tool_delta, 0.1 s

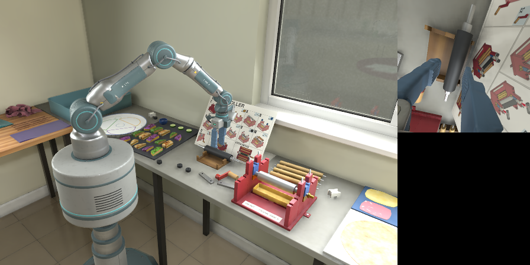R 115 751 1448, 0 100 0, 64 1 77, 48. Base. Camera 838, 0 43 90, 100 0 0

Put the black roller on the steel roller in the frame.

R501501505500500501500 B500500500
